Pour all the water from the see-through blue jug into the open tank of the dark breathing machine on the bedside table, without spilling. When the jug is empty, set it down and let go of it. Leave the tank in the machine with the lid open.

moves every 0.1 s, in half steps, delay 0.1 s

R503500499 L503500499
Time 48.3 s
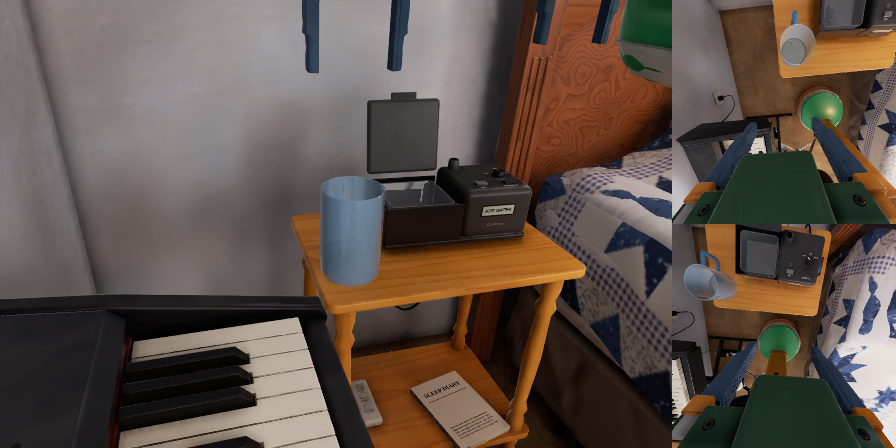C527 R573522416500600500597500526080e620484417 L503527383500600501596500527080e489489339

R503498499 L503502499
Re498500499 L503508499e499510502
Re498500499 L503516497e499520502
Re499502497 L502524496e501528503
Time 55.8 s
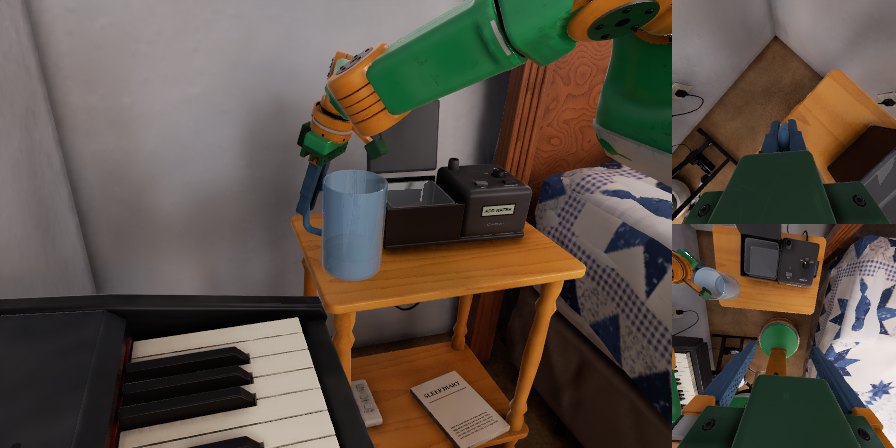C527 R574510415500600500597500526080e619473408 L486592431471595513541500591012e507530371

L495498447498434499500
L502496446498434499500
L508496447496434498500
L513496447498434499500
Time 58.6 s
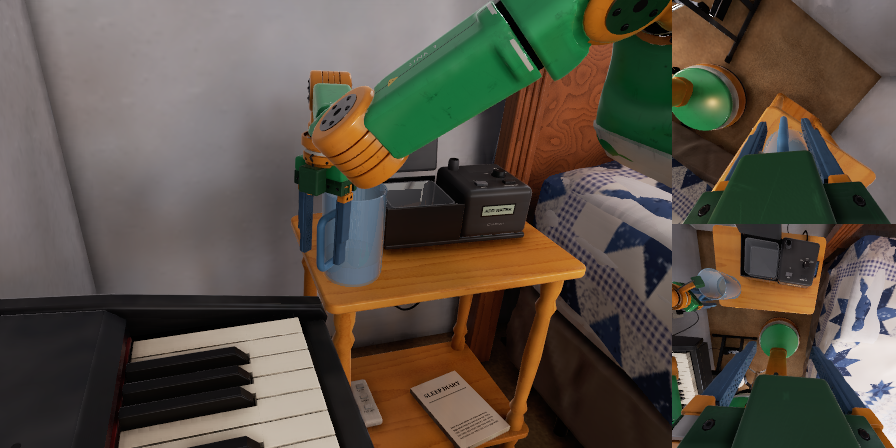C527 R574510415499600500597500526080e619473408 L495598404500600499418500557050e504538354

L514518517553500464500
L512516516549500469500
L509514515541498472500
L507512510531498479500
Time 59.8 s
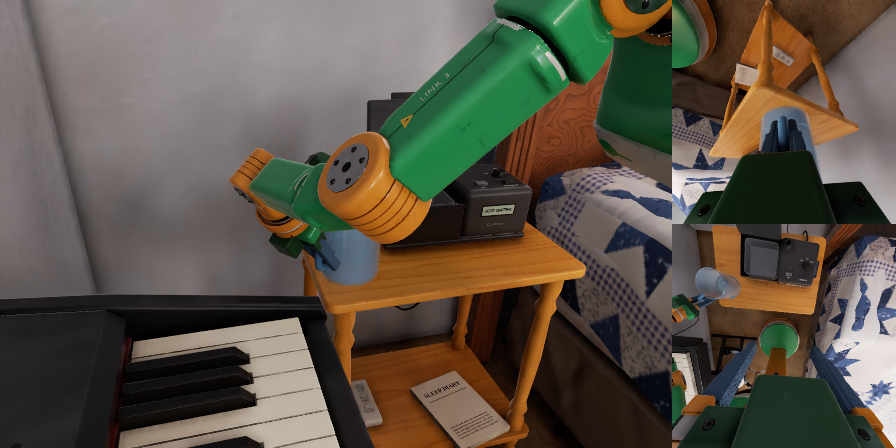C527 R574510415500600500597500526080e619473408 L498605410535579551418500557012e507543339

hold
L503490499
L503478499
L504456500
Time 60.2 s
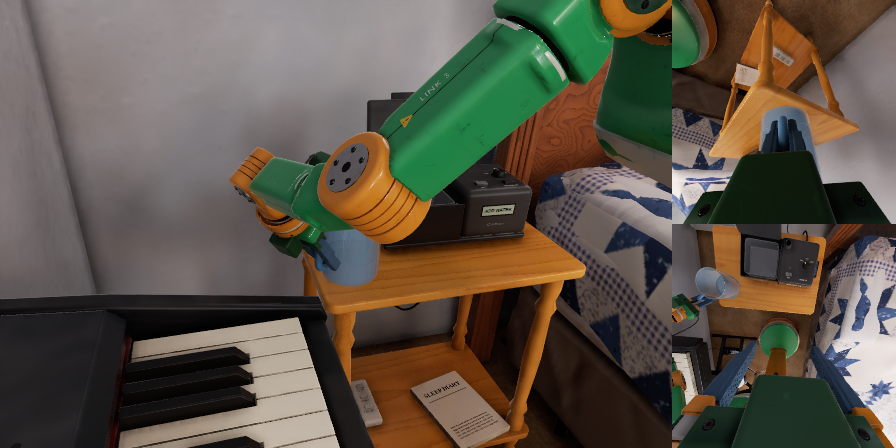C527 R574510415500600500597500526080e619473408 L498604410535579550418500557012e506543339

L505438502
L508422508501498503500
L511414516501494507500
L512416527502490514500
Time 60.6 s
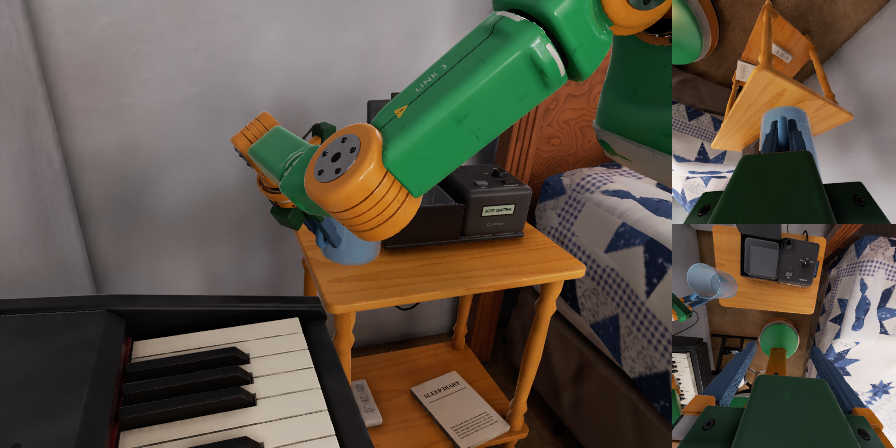C527 R574510415500600500597500526080e619473408 L498590411531581550417498556012e503539334

L514424537504488519500
L514442541504488526500
L514458541503488528500
L514470541502490529500
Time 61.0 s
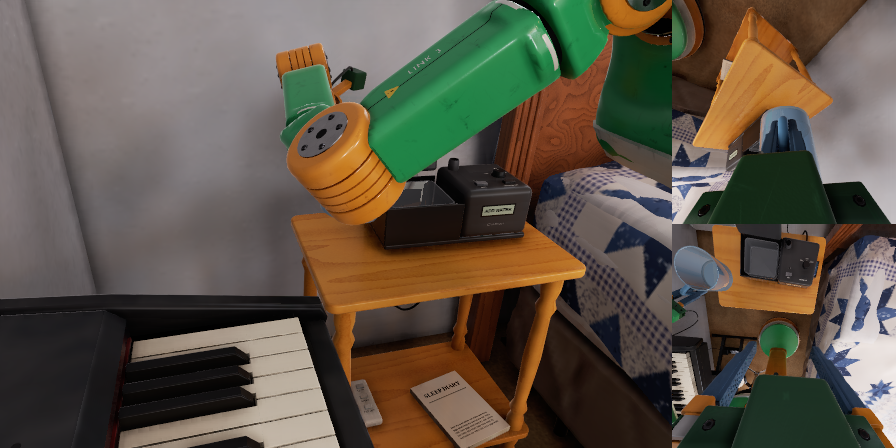C527 R574510415500600500597500526080e619473408 L500577419511585552414482547012e500537338

L515478540501490531500
L516486538501490531500
L518492534500490530500e536528557
L518494532498492530500e547530558
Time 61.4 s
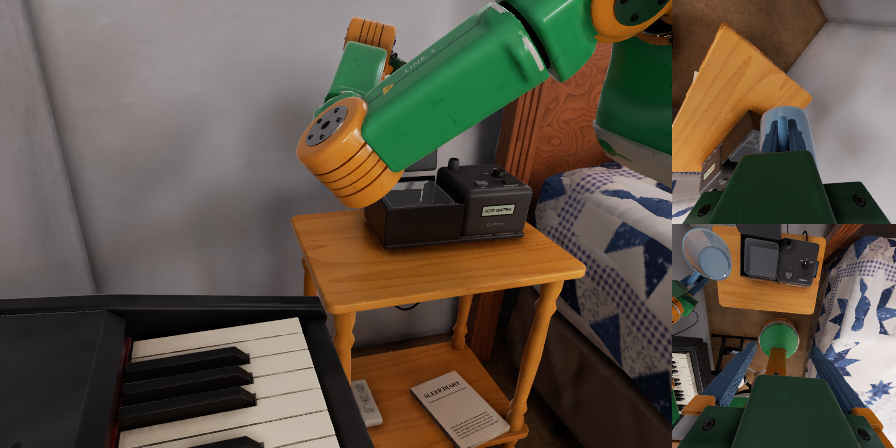C527 R574510415500600501597500526080e619473408 L502573426488585551416464540012e502538347

L519496530497492531500e550526555
L518498528497494531500e552520551
L518498523495496531500e552516545
L515496520495496531500e548512539
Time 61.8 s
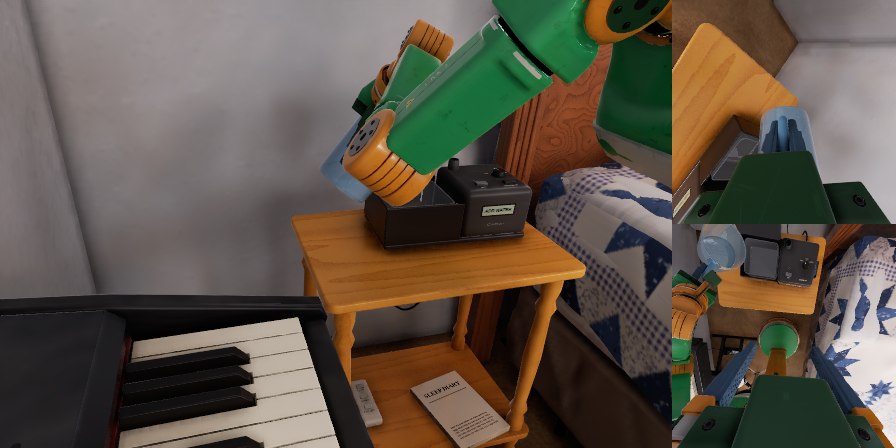C527 R574510415500600501597500526080e619473408 L505572433463581546425445536012e513544360

L515496515494498528500e543508530
L511496509495500522500e532506521
L508494506496502518500e523504512
L505492502499502513500e517504505
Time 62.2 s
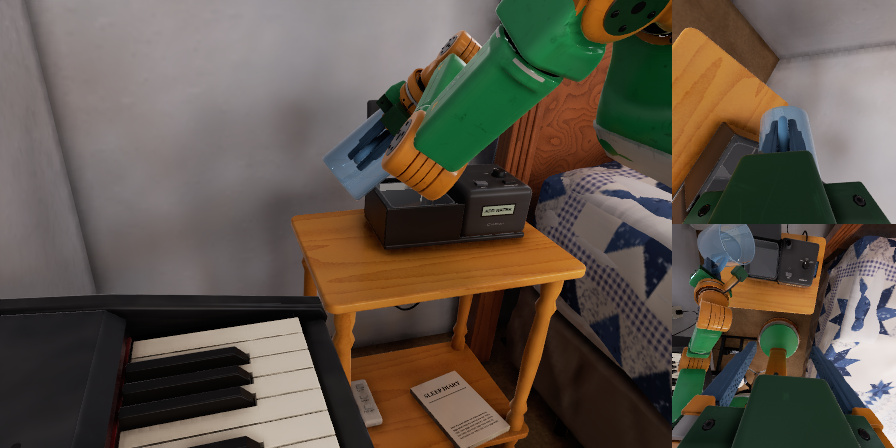C527 R574510415500600500597500526080e619473408 L508571437445573541437432537012e522546367

L503494499501502507500e513504501
hold
hold
hold
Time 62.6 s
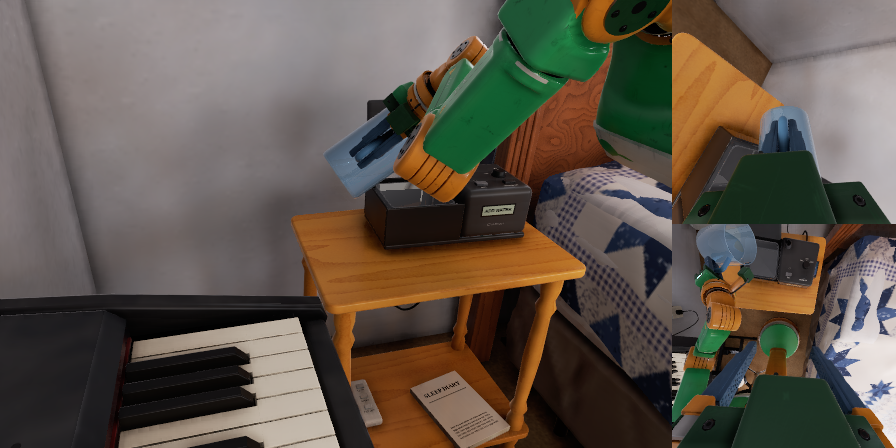C527 R574510415500600500597500526080e619473408 L508571438441570541442428538012e525546368

L503496499500500504500
L503496499501500507500e514502504
L503496499500500511500e518504504
L503496497498500514500
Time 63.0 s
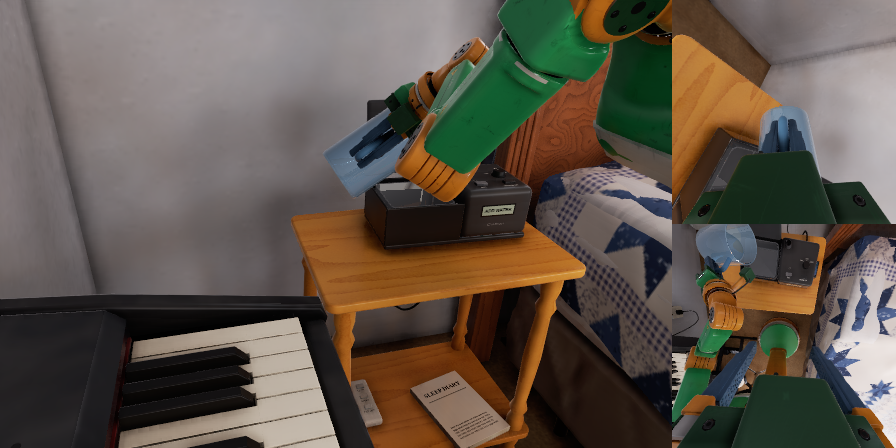C527 R574510415500600500597500526080e619473408 L508570438439568541443427538012e526547368

L505494498497502516500e517504505
L505494498498502514500
L504494500499500513500
L504494500499500513500e520502504
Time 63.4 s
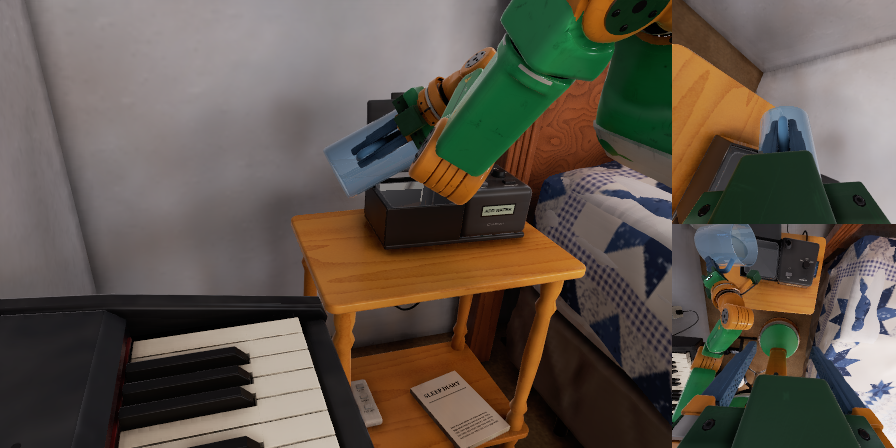C527 R574510415500600500597500526080e619473408 L508570438432562539452422540012e529548369

L504494500499500513500
L505496498500502511500
L505496498500502509500e517504501
L505496498499500508500
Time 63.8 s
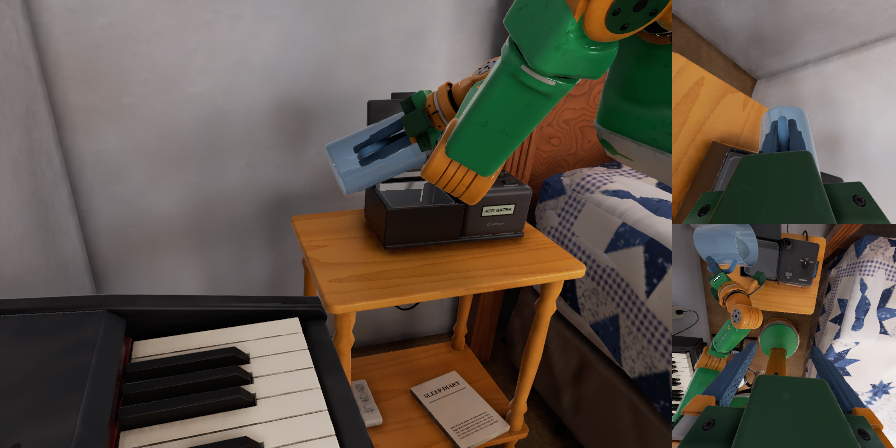C527 R574510415500600500597500526080e619473408 L509569438427556538459419542012e532548369

L504496500499500508500
L504494500500500509500e514502502
L503496499501500507500
L503496497499500506500e517504501
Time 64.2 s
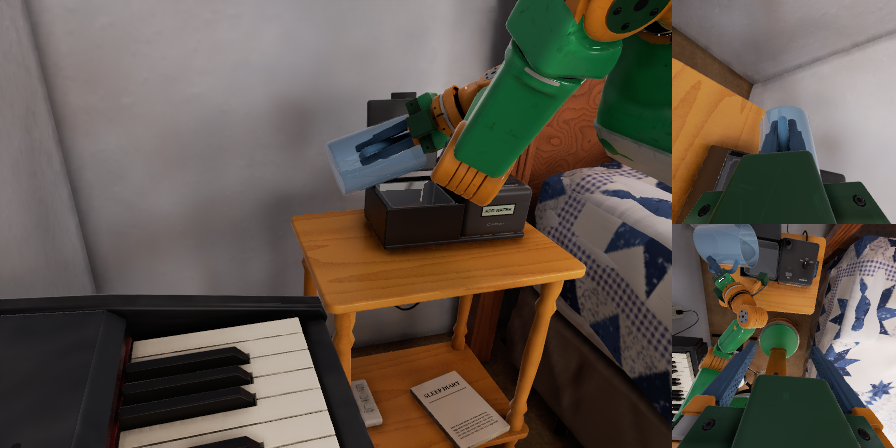C527 R574510415500600500597500526080e619473408 L510569438423552537465417543012e536549369

L503494497499500508500e517502501
L505494498500502509500e515502500
L503496499500502509500
L503496499499500508500
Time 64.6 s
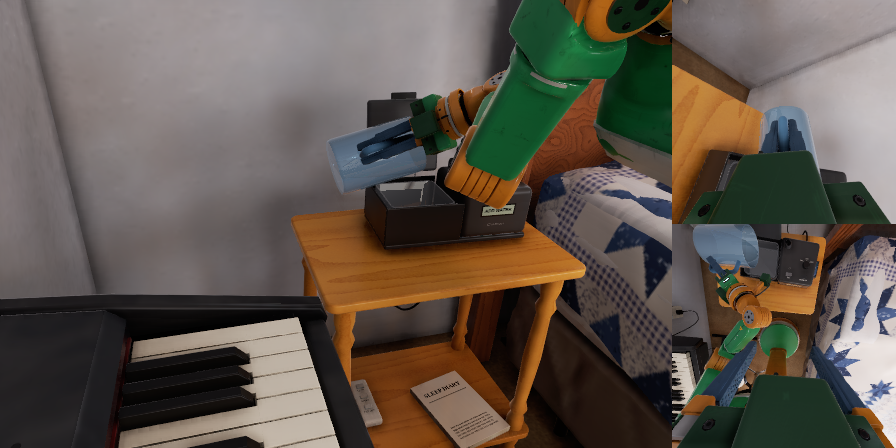C527 R574510415500600500597500526080e619473408 L510568438420547537470415544012e539549369

L503494499499500506500
L503494497501500507500
L503494497500500509500
L503494499499500508500
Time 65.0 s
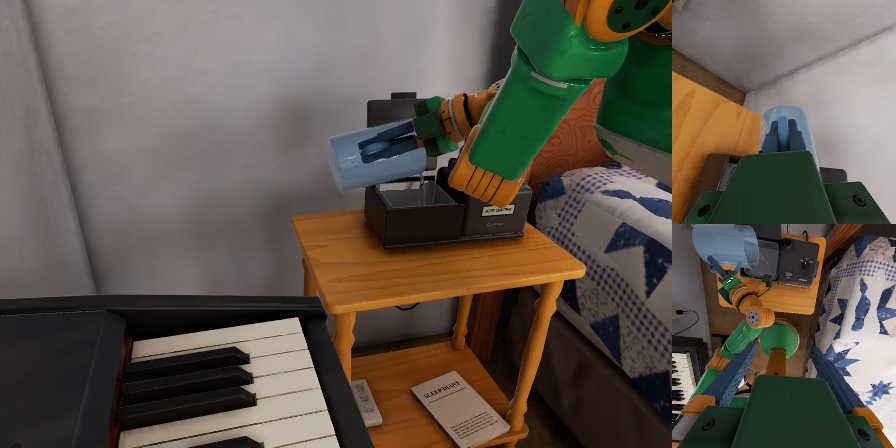C527 R574510415500600500597500526080e619473408 L510568438418544536474415545012e540549369

L503494499499500506500
L503496499499500506500
L503494499499500508500
L502494496499500508500
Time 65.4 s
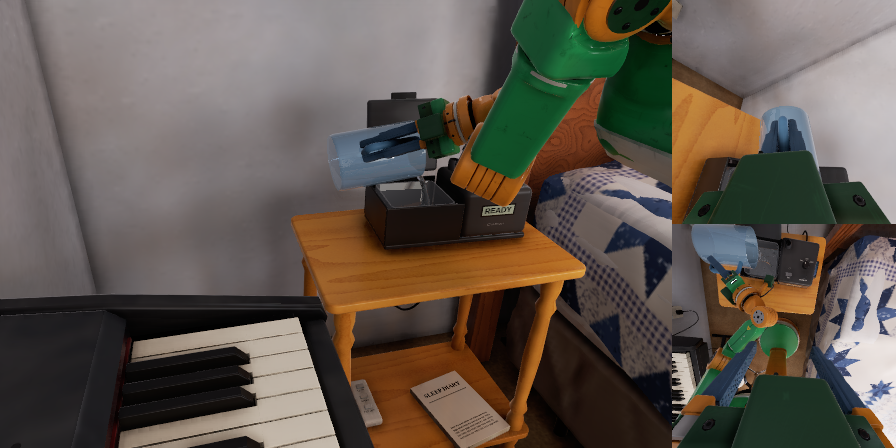C527 R574510415500600500597500526080e619473408 L511567438415540535479414546012e541549370

L503494497501502507500
L503494499500502509500
L503494499499500508500
L503494499499500508500
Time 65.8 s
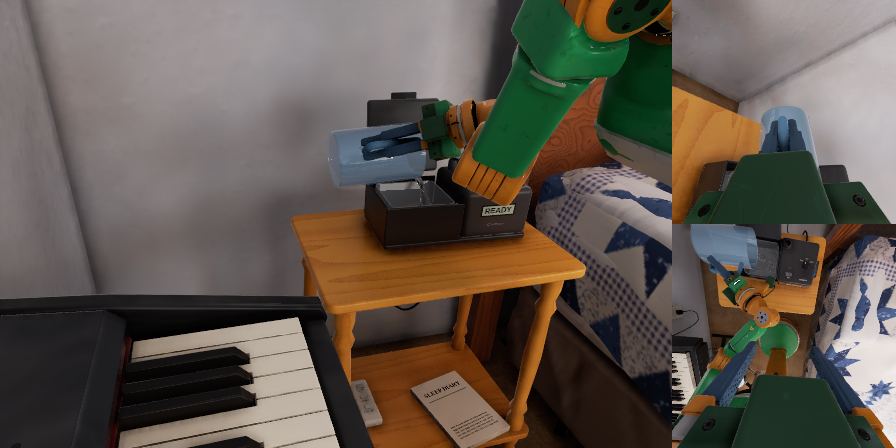C527 R574510415500600500597500526080e619473408 L511566438413534535485413547012e541548370

L503492499499500508500
L503492499499500508500
L503492497498500510500
L505490498499500513500
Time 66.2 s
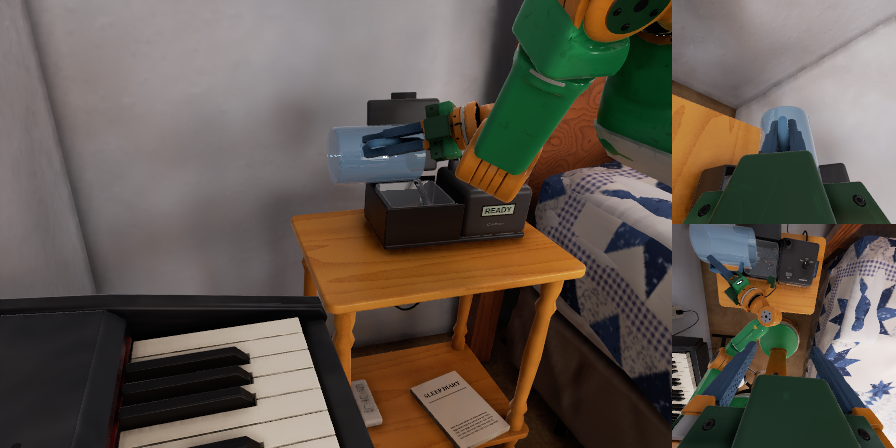C527 R574510415500600500597500526080e619473408 L511565439411530534490414549012e542548371

L504488500499500513500
L506488501499500513500
L507488499498500514500
L509486500496502514500
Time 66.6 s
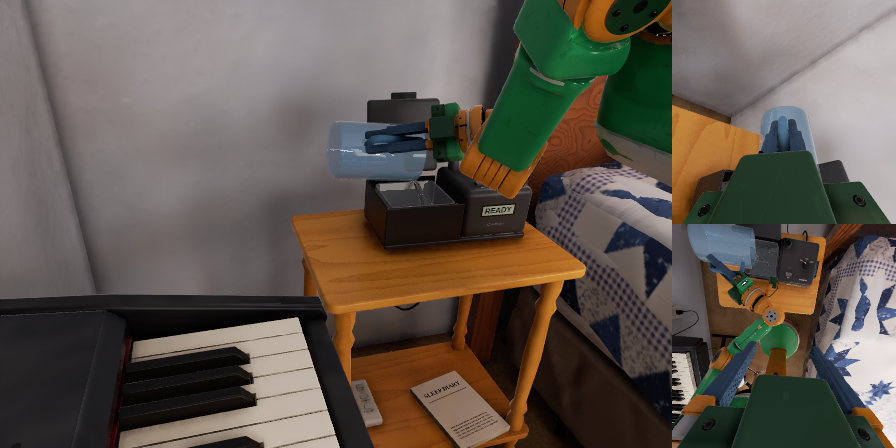C527 R574510415500600500597500526080e619473408 L512563439408522533498414550012e544547373

L511484500496502514500
L509486500497500512500
L507490499498500510500
L504492500499500506500
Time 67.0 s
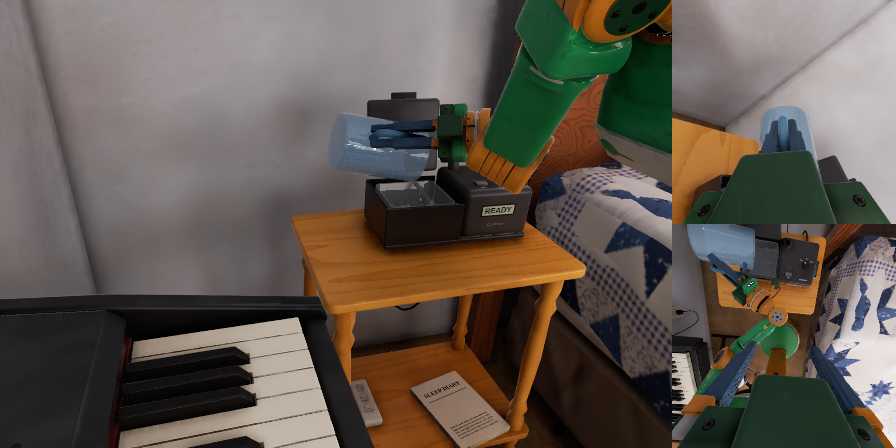C527 R574510415500600500597500526080e619473408 L514560439407513533507415553012e546546374

L503496499
hold
hold
hold
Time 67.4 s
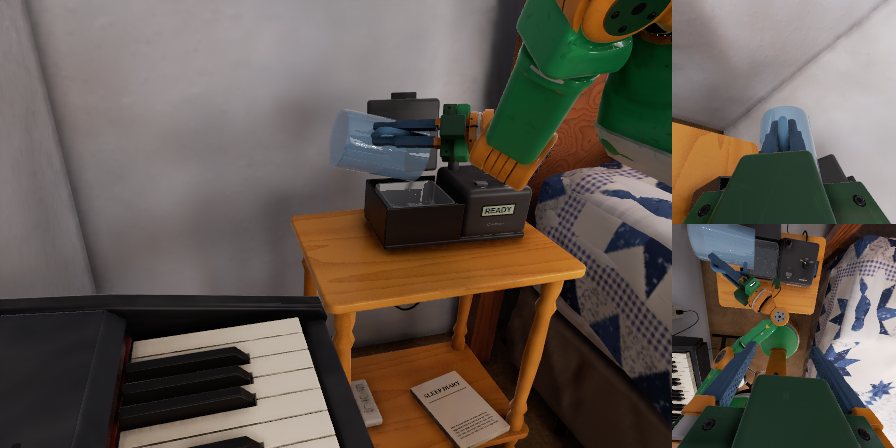C527 R574510415499600500597500526080e619473408 L515560439406511533509416553012e546546374

hold
hold
L499498497
hold
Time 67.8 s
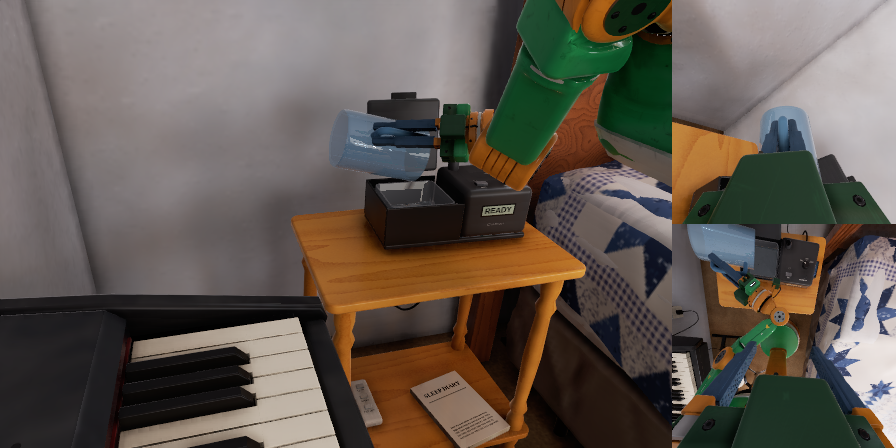C527 R574510415499600500597500526080e619473408 L515560439406511533509416553012e546546374

hold
hold
L497500497501500498500
L494504495503500493500
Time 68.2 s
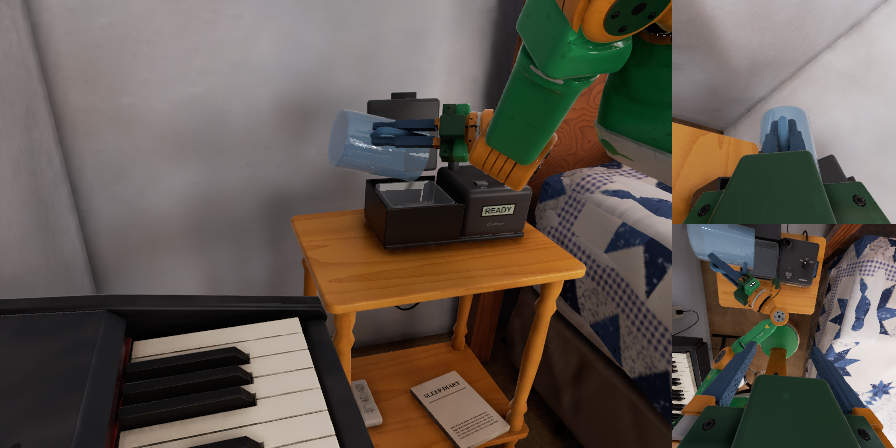C527 R574510415499600500597500526080e619473408 L514560439406511533509416553012e546546374

L484510491505500483500
L477516488507500475500
L470520484508500468500
L466524478511500461500
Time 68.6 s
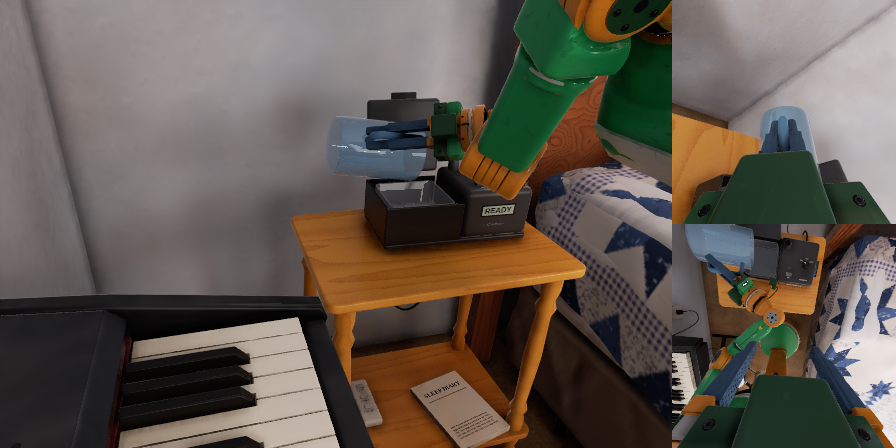C527 R574510415499600500597500526080e619473408 L511562438409522534499414551012e542548372

L465528476512500457500
L463528475511502457500
L468528475511504457500
L470530474511504457500
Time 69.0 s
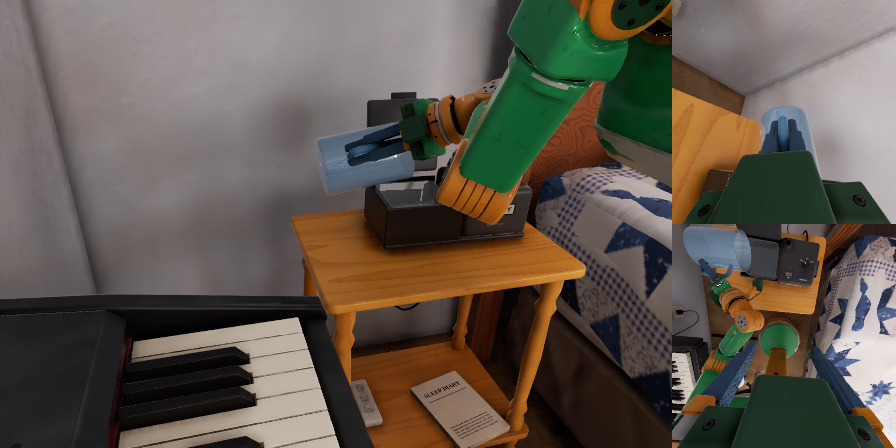C527 R574510415499600500597500526080e619473408 L504569434420547538472416546012e534552363

L473532473509504456500
L476532474509504456500
L483532475509506456500
L487532475507506455500
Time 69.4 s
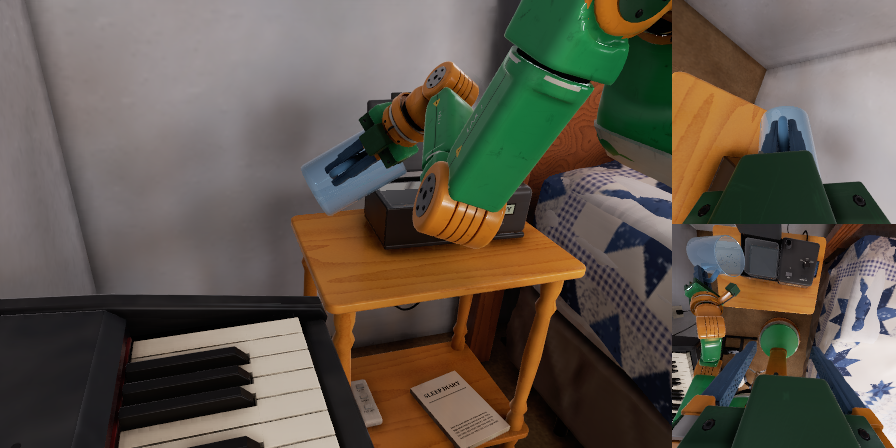C527 R574510415499600500597500526080e619473408 L497576428443568545446427542012e527554353

L490532474505506454500e467494466
L494532473504508456500
L497532472504508456500
L502532470503508453500
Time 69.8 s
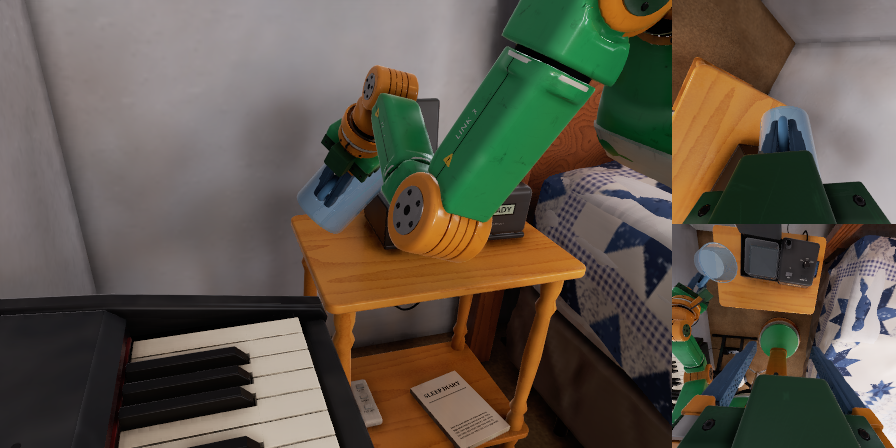C527 R574510415499600500597500526080e619473408 L495585422475582552426450544012e520552343

L507532470501510454500
L509532469501510454500
L512532468502510457500
L514532469500510461500
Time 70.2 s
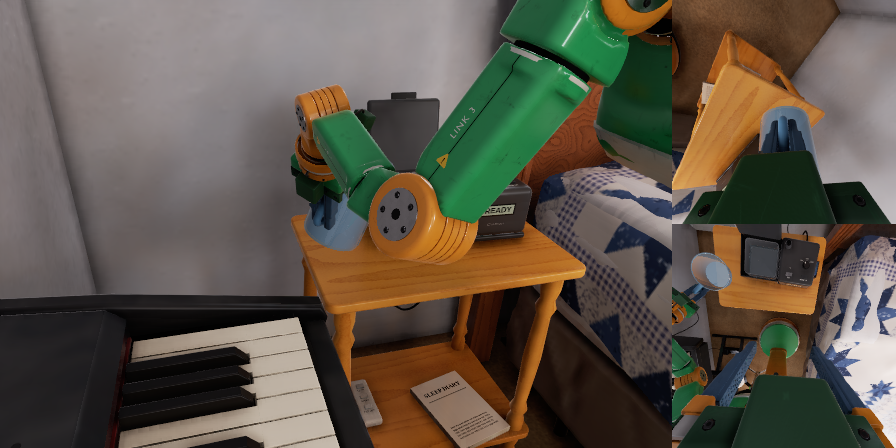C527 R574510415499600500597500526080e619473408 L495591417505585553417474549012e517551341

L513534471498508466500
L510534474499508473500
L506534481498506484500
L503532488499504493500
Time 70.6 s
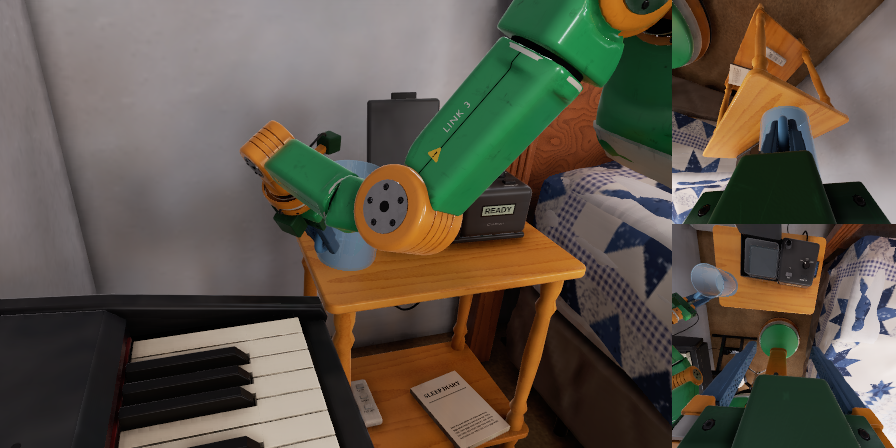C527 R574510415499600500597500526080e619473408 L498599411531580552417496555012e514549342

L501524494
L501512498500500500500
L503504499
hold
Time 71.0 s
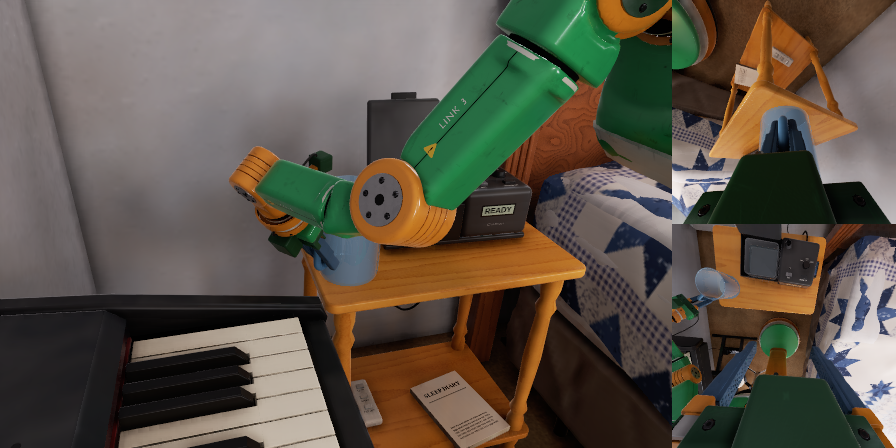C527 R574510415500600500597500526080e619473408 L498604410535579551418500557012e513548344

hold
hold
L503502499500500500529
hold
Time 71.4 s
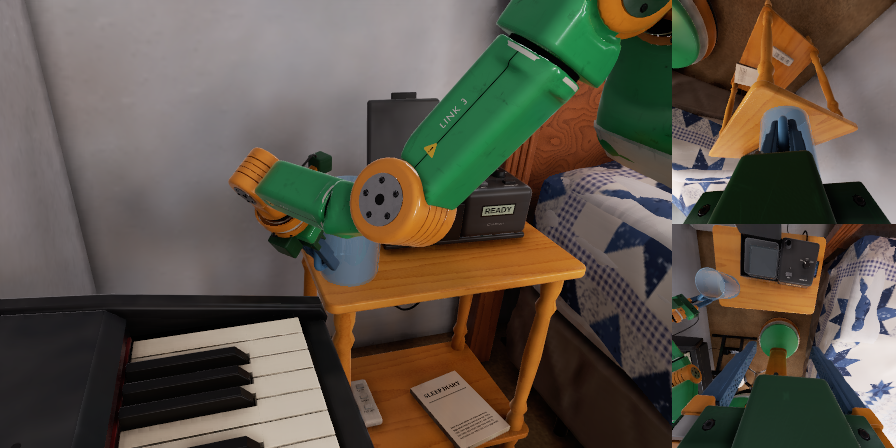C527 R574510415500600500597500526080e619473408 L498604410535579551418500557012e513548344

hold
hold
L498494495499500502540
L494484489
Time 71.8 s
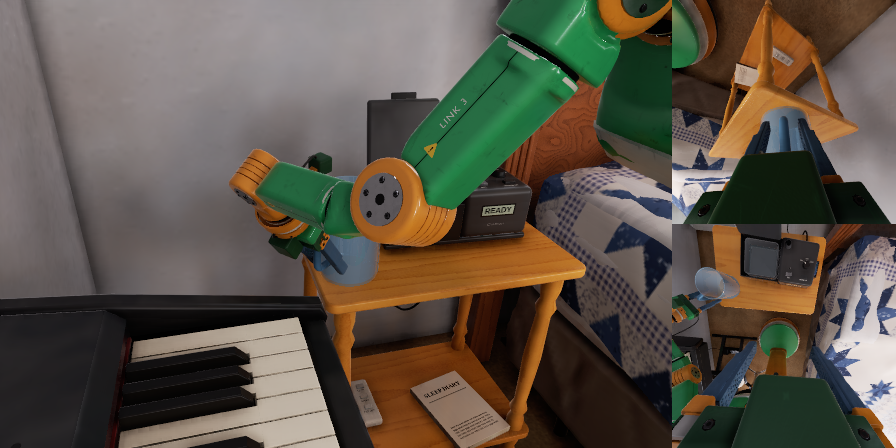C527 R574510415500600500597500526080e619473408 L498605410535579551418500557041e513549344

L489466480
L483446470
L479432464500502500500
L477424463
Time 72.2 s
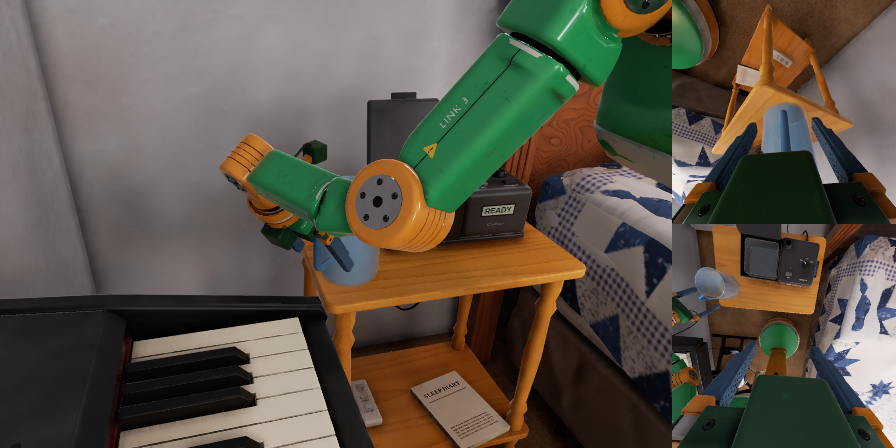C527 R574510415500600500597500526080e619473408 L494596405534579551418499557080e511547338

L482424468
L485430474
L489444480
L495462487
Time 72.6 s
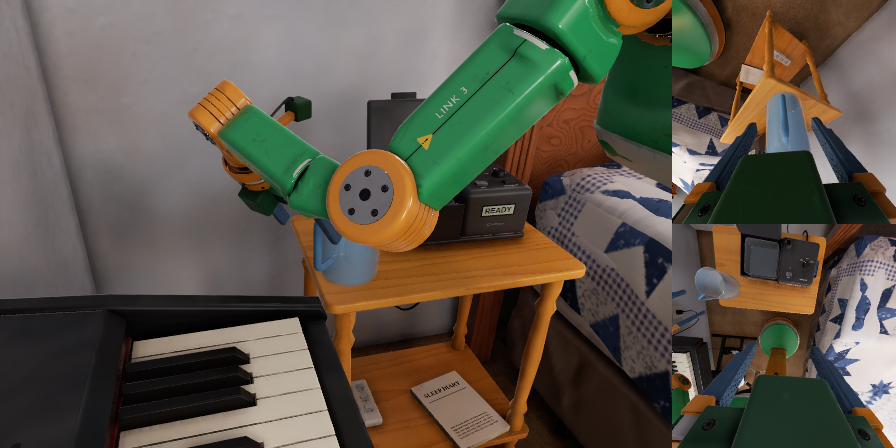C527 R574510415500600500597500526080e619473408 L490583399534579551418499557080e508544334

L499478493
hold
hold
hold
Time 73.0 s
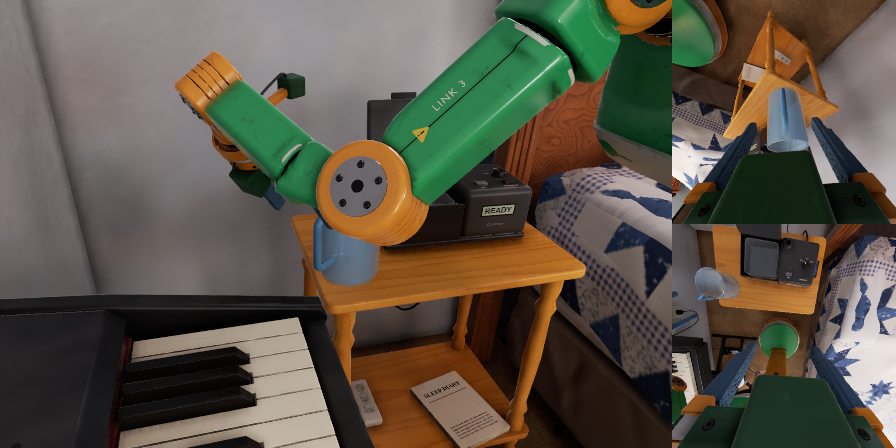C527 R574510415500600500597500526080e619473408 L489577397535579551418500557080e506542334

hold
hold
L503498499
hold
